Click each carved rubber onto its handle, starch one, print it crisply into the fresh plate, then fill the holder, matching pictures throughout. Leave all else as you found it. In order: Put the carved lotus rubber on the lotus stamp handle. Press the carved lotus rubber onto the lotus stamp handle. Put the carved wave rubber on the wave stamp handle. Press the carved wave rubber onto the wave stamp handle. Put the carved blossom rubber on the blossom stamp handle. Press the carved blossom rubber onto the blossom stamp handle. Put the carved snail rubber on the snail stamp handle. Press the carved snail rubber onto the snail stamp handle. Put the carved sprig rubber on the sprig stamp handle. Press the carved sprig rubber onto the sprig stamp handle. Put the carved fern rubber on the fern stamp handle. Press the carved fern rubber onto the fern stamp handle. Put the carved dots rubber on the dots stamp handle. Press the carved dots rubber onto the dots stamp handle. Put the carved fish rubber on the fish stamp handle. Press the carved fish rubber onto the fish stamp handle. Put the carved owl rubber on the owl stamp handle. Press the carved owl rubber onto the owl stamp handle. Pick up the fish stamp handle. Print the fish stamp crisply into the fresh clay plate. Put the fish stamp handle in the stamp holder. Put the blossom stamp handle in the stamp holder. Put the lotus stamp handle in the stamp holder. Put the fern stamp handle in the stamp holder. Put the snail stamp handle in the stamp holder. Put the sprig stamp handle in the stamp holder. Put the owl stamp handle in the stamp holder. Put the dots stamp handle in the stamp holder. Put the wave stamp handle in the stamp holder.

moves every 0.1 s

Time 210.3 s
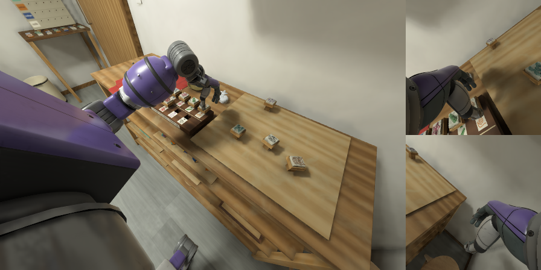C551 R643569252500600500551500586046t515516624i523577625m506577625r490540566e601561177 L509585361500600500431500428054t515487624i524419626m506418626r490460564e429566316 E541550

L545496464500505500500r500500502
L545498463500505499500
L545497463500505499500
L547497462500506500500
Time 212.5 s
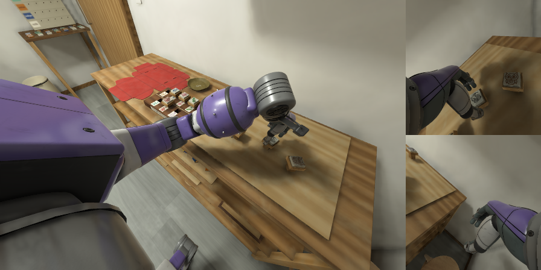C551 R643569252500600500551500586046t515516624i523577625m506577625r490540566e601561177 L559589321500600500418500443054t515488624i524419626m506418626r490460566e474577314 E541550

L501512500499500499500
L500509500
L499505500500500500500
hold
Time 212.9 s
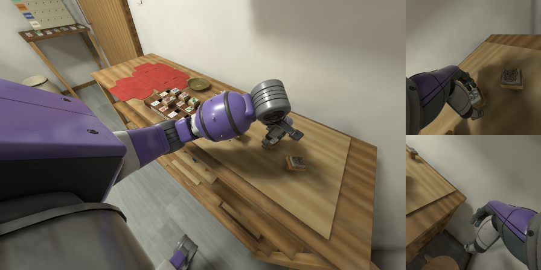C551 R643569252500600500551500586046t515516624i523577625m506577625r490540566e601561177 L559593321500600500418500443054t515488624i524419626m506418626r490460566e472579313 E541550

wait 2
Lt500495500i500505500m500506500
L501500500
Lt500495500i500505500m500506500
Lt500496500i500506500m500506500
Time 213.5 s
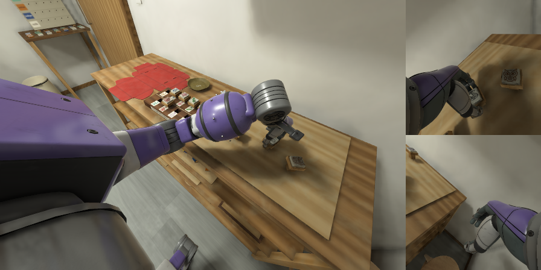C551 R643569252500600500551500586046t515516624i523577625m506577625r490540566e601561177 L560593321500600500418500443044t515483624i524424626m506424626r490460566e473579313 E541550

Lt500496500i500506500m500506500
Lt500496500i500506500m500506500
Li500502500m500502499
Lt501488498i499505499m500505498r500500498
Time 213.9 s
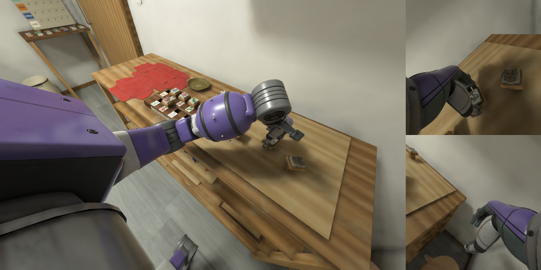C551 R643569252500600500551500586046t515516624i523577625m506577625r490540566e601561177 L560593321500600500418500443039t515482625i524428626m506429626r490460566e473579313 E541550

Lt501480496i499508498m500508497r500500497
Lt501479495i499509497m500509496r500500497
L500498500t501478495i499512497m500511496r500500497
L500489500r500500497
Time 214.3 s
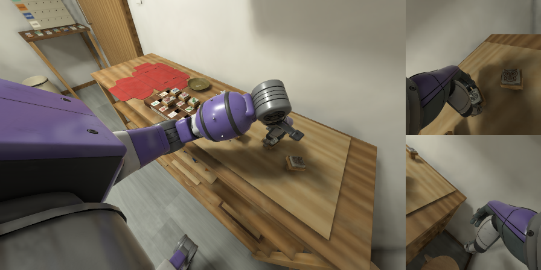C551 R643569252500600500551500586046t515516624i523577625m506577625r490540566e601561177 L560593321500600500418500443037t515480624i524428625m506429625r490460563e473579313 E541550

L499477501r500500497
L493465503500499500500t502479495i498511498m499511497r500500497e506484512
L485460507
L470467515500497500500r500499497
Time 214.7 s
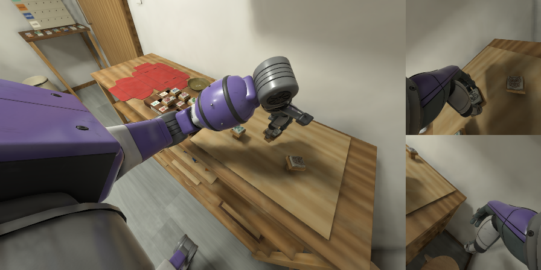C551 R642569252500600500551500586046t515516624i523577625m506577625r490540566e601561177 L557580322500600500419500442037t515480624i524429625m506429625r490460559e474573317 E541550

L457482522499496501500
L449493525499495501500
L446498527500495501500r500499499
L447500526500495500500
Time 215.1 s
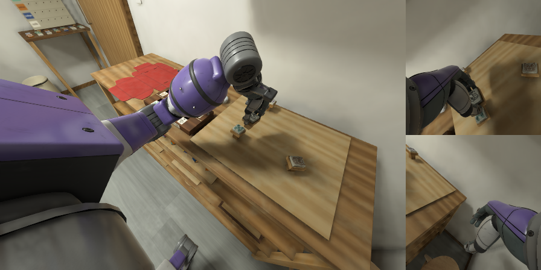C551 R643569252500600500551500586046t515516624i523577625m506577625r490540566e601561177 L537575332500600499422500437037t515480624i523429626m506429625r490458557e459572320 E541550

L447500527500494500500
L447500526499494501500
L448501526499495501500
L448501526500495501500
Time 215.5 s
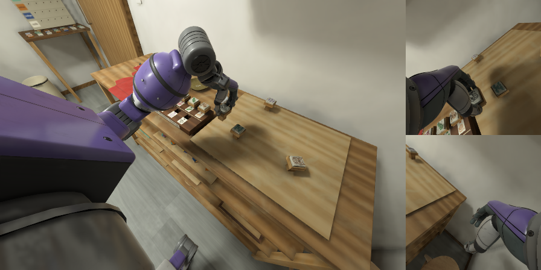C551 R643569252500600500551500586046t515516624i523577625m506577625r490540566e601561177 L515575343500600499428499431037t515480624i523429626m506429625r490458556e436569318 E541550

L447500526500495501500
L447500526500495501500
L450502525500495500500
L455509522500495500500
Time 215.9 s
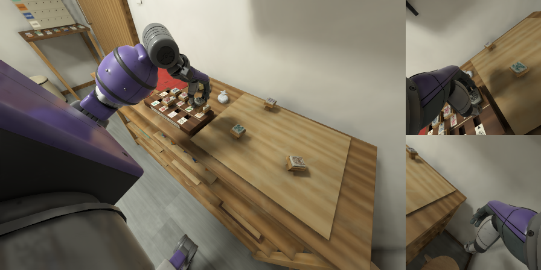C551 R643569252500600500551500586046t515516624i523577625m506577625r490540566e601561177 L494575353500600499433499426037t515480624i523429626m506429625r490458556e417564311 E541550

L464517518500496501500
L478524512500497501500
L490524505
L497516501
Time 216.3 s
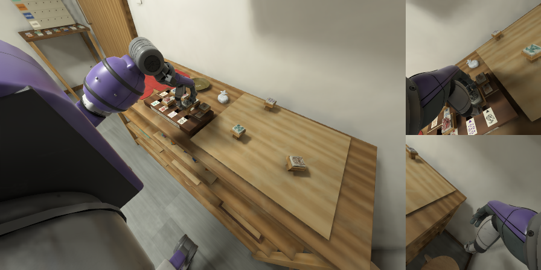C551 R643569252500600500551500586046t515516624i523577625m506577625r490540566e601561177 L483584358500600498436498424037t515480624i523429626m506429625r490458556e412567303 E541550

hold
hold
hold
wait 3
L501501499500501500500
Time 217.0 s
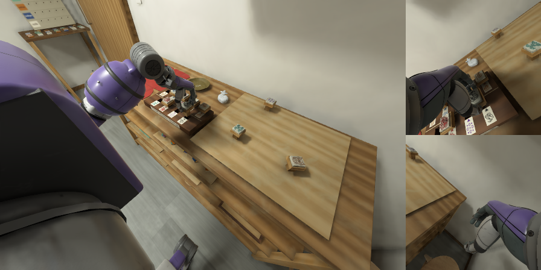C551 R643569252500600500551500586046t515516624i523577625m506577625r490540566e601561177 L483585358499600498436498423037t515480624i523429626m506429625r490458556e412568303 E541550

L501503498500503500500
L501505498
L500506499500502500500
L500506500
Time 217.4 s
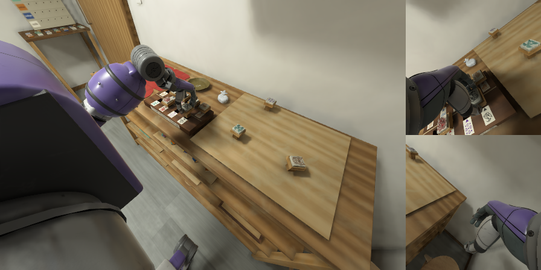C551 R643569252500600500551500586046t515516624i523577625m506577625r490540566e601561177 L483587358499600498433498425037t515480624i523429626m506429625r490458556e411569302 E541550

L500506500
L500506500
L500506500
L500506500
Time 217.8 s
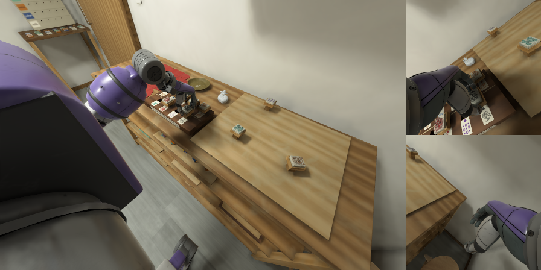C551 R643569252500600500551500586046t515516624i523577625m506577625r490540566e601561177 L483590358499600499433498426037t515480624i523429626m506429625r490458556e411570301 E541550

L500506500
L500505500
L500505500
L500504500
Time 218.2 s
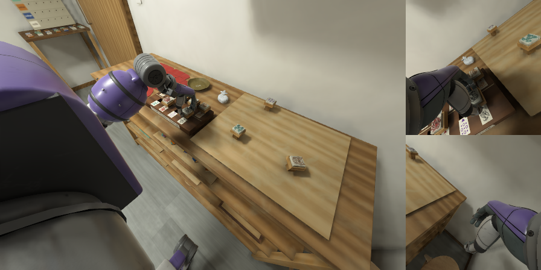C551 R643569252500600500551500586046t515516624i523577625m506577625r490540566e601561177 L483592358499600499433498426037t515480624i523429626m506429625r490458556e411571300 E541550

L500504500
hold
hold
hold
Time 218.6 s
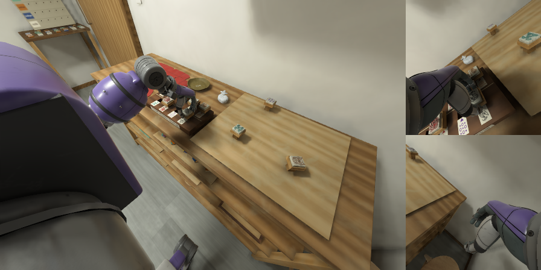C551 R643569252500600500551500586046t515516624i523577625m506577625r490540566e601561177 L483593358499600499433498426037t515480624i523429626m506429625r490458556e411571300 E541550

Lt501489498i500506499m500505499
L500499500t500499500i500501500m500501500
Lt500501500i500499500m500499500
Lt500501500i500498500m500498500
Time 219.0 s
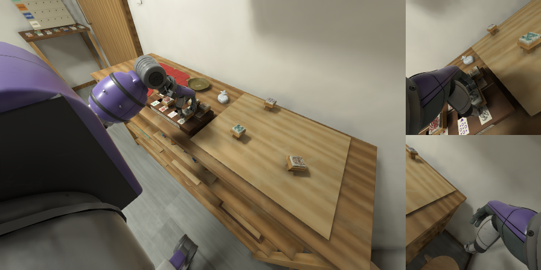C551 R643569252500600500551500586046t515516624i523577625m506577625r490540566e601561177 L483593358499600499433498426040t515483625i524428626m506428626r490458556e411571300 E541550

Lt500501500i500498500m500498500
Lt500502500i500497500m500497500
Lt500503500i500497500
hold
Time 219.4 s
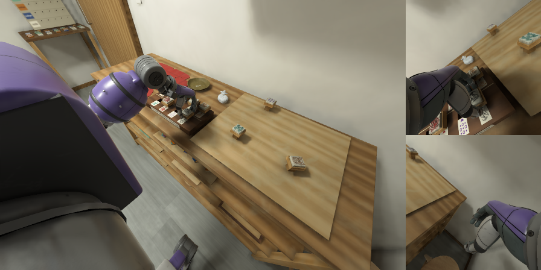C551 R643569252500600500551500586046t515516624i523577625m506577625r490540566e601561177 L483593358499600499433498426046t515485625i524424626m506424626r490458556e411571300 E541550

L500498500t500501500i500498500m500497500r500501504
L501488499t500503500i500495500m500494500r500502506e503497505
L505479497500501500500r500502506e504493510
L521479487500506500500t500502500r500501505e508492515
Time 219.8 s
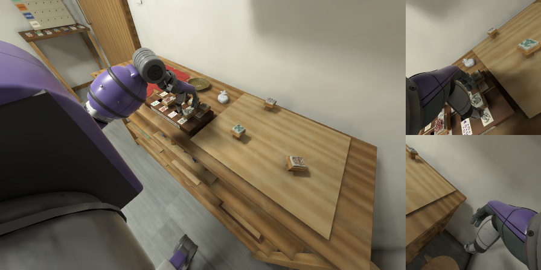C551 R643569252500600500551500586046t515516624i523577625m506577625r490540566e601561177 L485587357499600499432498426054t515488625i524419626m506419626r490460562e412570302 E541550

L537487476500511500500r500500504e514495517
L549493468500515500500e522500519
L552497466500516499500e529505518
L553498465499516499500e536509517
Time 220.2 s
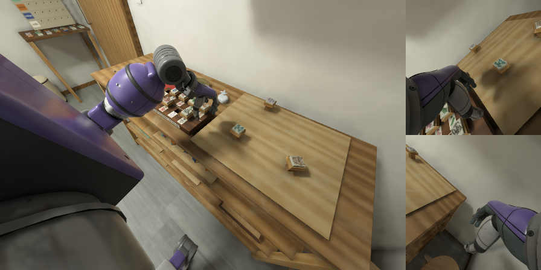C551 R643569252500600500551500586046t515516624i523577625m506577625r490540566e601561177 L505585344499600499418498442054t515488625i524419626m506418626r490460566e420569309 E541550

L553498465499516499500e542512516
L553498465500517499500e546513513
L553498465500517499500
L552497466500516499500
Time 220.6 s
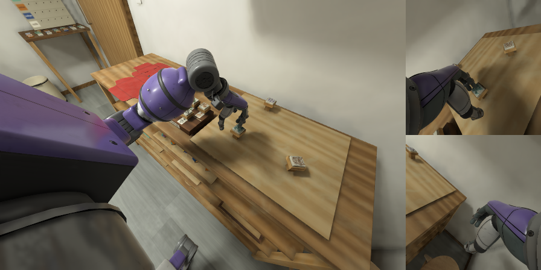C551 R643569252500600500551500586046t515516624i523577625m506577625r490540566e601561177 L524584331499600499408499460054t515488625i524419626m506418626r490460566e439574315 E541550

L552498466500516499500
L553498465500516499500
L553498465500516499500
L553498465500516499500
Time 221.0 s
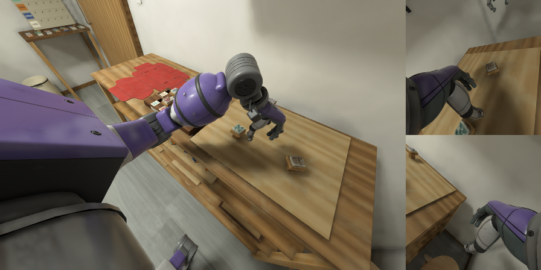C551 R643569252500600500551500586046t515516624i523577625m506577625r490540566e601561177 L549583315499600499401499485054t515488625i524419626m506418626r490460566e461576317 E541550

L552498466500516499500
L548498468500515499500
L543499471500513499500
L532505478500510499500
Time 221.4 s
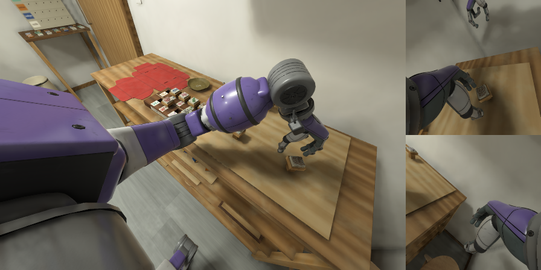C551 R642569252500600500551500586046t515516624i523577625m506577625r490540566e601561177 L566582304499600500400499504054t515488625i524419626m506418626r490460566e481574314 E541550

L522509485500507499500
L510508493
hold
L500501501
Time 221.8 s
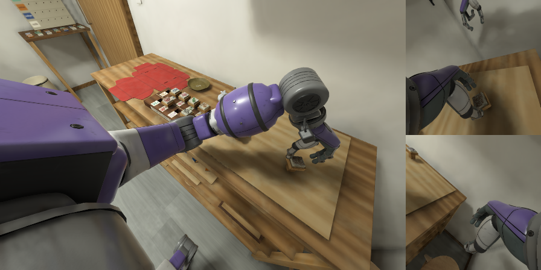C551 R643569252500600500551500586046t515516624i523577625m506577625r490540566e601561177 L572585299500600500401500510054t515488625i524419626m506418626r490460566e486575312 E541550

hold
hold
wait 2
L500505499
L500511499
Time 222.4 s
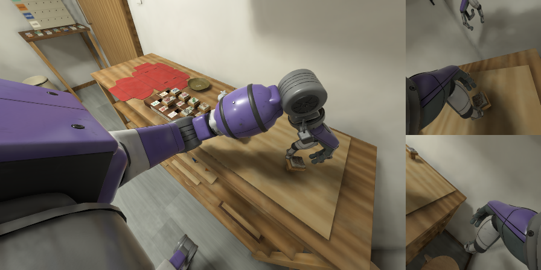C551 R643569252500600500551500586046t515516624i523577625m506577625r490540566e601561177 L572586300500600500401500510054t515488625i524419626m506418626r490460566e485575311 E541550

L500515499
L500515500
L500512500
L501509500
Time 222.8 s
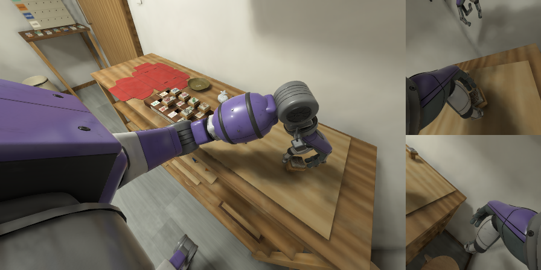C551 R643569252500600500551500586046t515516624i523577625m506577625r490540566e601561177 L572592299500600500401500510054t515488625i524419626m506418626r490460566e483578310 E541550

hold
L500502500
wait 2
Lt500497500i500503500m500504500
Lt500495500i500505500m500506500
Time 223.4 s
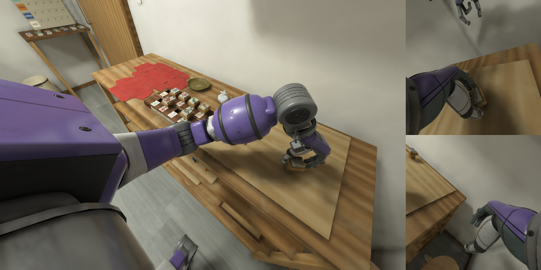C551 R643569252500600500551500586046t515516624i523577625m506577625r490540566e601561177 L572593299500600500401500510053t515487625i524419626m506419626r490460566e483578310 E541550

Lt500495500m500506500
Lt500495500i500506500m500506500
Lt500496500i500506500m500506500
Lt500496500i500506500m500506500
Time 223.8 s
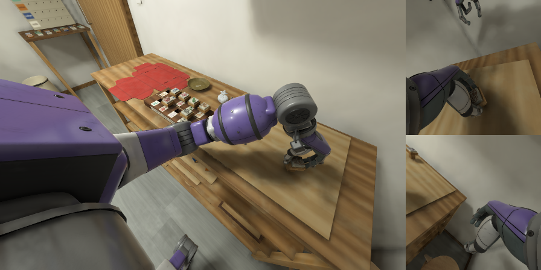C551 R643569252500600500551500586046t515516624i523577625m506577625r490540566e601561177 L572593299500600500401500510040t515482625i524426626m506427626r490460566e483578310 E541550

Lt500501500i500507500m500501500
Lt500492499i500504499m500504498
Lt501484497i499506498m500507497r500500497
Lt502476495i499508498m500509497
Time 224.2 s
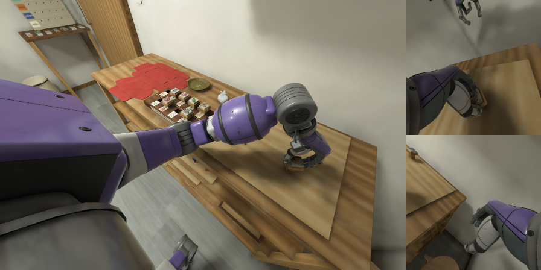C551 R643569252500600500551500586046t515516624i523577625m506577625r490540566e601561177 L572593299500600500401500510038t515482625i524429626m506429625r490460565e483578310 E541550

L500498500t502478495i499509498m500509497r500500497
L500487500t502478495i499511498m500511497r500500497
L499474500
L495459505500499500500r500500497
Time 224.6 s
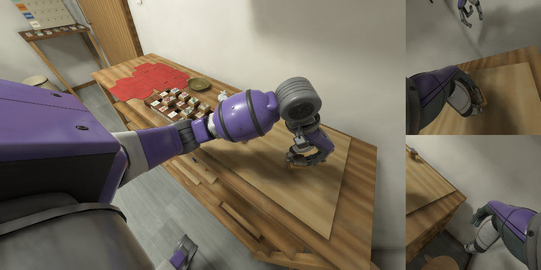C551 R643569252500600500551500586046t515516624i523577625m506577625r490540566e601561177 L572588299500600500401500510037t515481624i524429626m507429626r490460561e485576311 E541550

L488452511500497500500
L474462524500494500500r500499497
L461480536500491500500
L454494543500489501500
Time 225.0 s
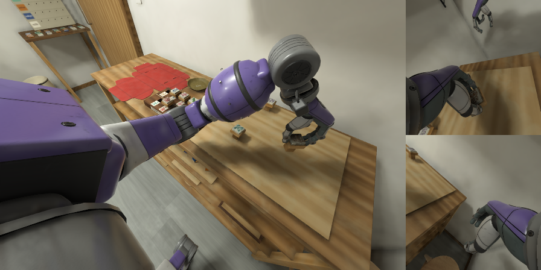C551 R643569252500600500551500586046t515516624i523577625m506577625r490540566e601561177 L562573309501600500400501502037t515481624i524429626m507429626r490459558e480570317 E541550

L452498544500489501500r500499499
L452500544500489501500
L452500544500489500500
L452500544500489500500r500499499
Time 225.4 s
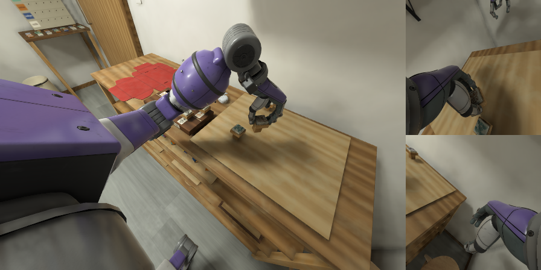C551 R643569252500600500551500586046t515516624i523577625m506577625r490540566e601561177 L542572327500600500401500486037t515481624i524429626m507429626r490458557e460570321 E541550

L453500543500489500500
L452500544500489501500
L453500544500489501500e462494496
L454500544500489501500
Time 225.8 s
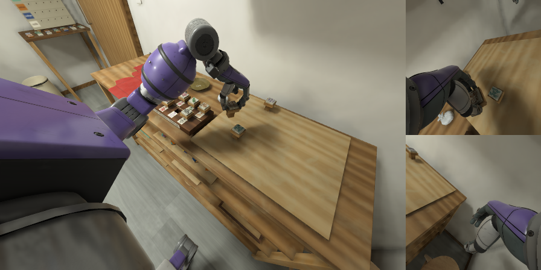C551 R643569252500600500551500586046t515516624i523577625m506577625r490540566e601561177 L525572343500600500404500473037t515481624i524429626m507429626r490457556e442567320 E541550

L453501544500489500500
L452501543500489500500
L452500543501489501500
L453499543501489501500
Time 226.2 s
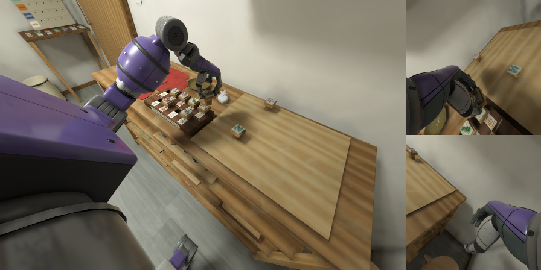C551 R643569252500600500551500586046t515516624i523577625m506577625r490540566e601561177 L503573363500600500410500456037t515481624i524429626m507429626r490457556e429563318 E541550

L454500543500489500500
L452500545500488500500
L453500544500488500500
L452500544501488501500
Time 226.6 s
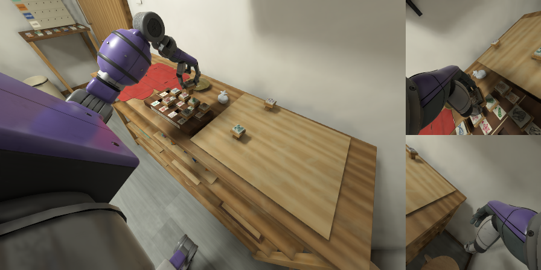C551 R643569252500600500551500586046t515516624i523577625m506577625r490540566e601561177 L486573379501600499417500444037t515481624i524429626m507429626r490457556e423559317 E541550

L452500544501489501500
L452500545501489501500
L455502542500489500500
L459512538500490500500
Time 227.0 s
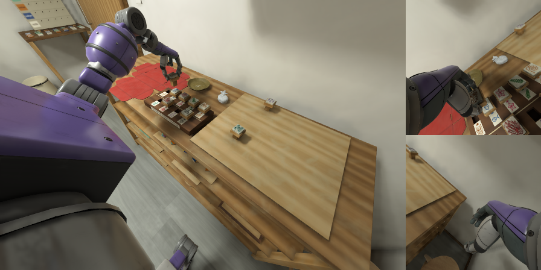C551 R643569252500600500551500586046t515516624i523577625m506577625r490540566e601561177 L463573399501600499429500430037t515481624i524429626m507429626r490457556e423553320 E541550

L467523530501492501500
L481530518501495501500
L492530508
L499519502
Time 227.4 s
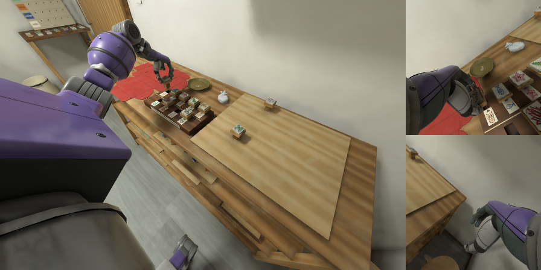C551 R643569252500600500551500586046t515516624i523577625m506577625r490540566e601561177 L454582407501600499434500425037t515481624i524429626m507429626r490457556e425553321 E541550

Lt503479495i498511497
hold
L501500500
hold
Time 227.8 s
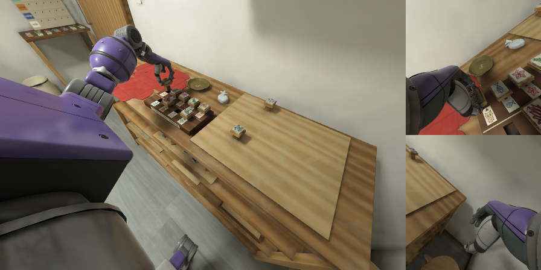C551 R643569252500600500551500586046t515516624i523577625m506577625r490540566e601561177 L454585408500600500434500425037t516481624i523429626m507429626r490457556e425554321 E541550

hold
hold
L501501500500501500500
L501503500500503500500
L500505500500503500500
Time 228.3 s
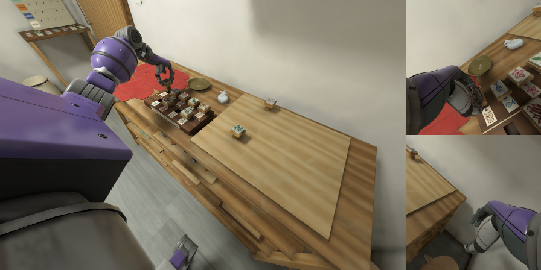C551 R643569252500600500551500586046t515516624i523577625m506577625r490540566e601561177 L454586408500600500432500426037t516481624i523429625m507429626r490457556e426554321 E541550

L500505500500502500500
L500506500
L500506500t500479495m499510497
L500506500
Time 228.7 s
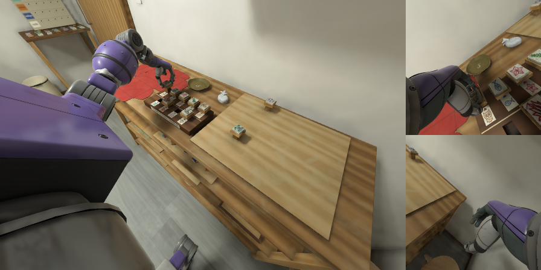C551 R643569252500600500551500586046t515516624i523577625m506577625r490540566e601561177 L454589408500600500432500427037t516481624i523429625m506429626r490457556e426555321 E541550

L500506500
L500506500
L500505500
L500505500
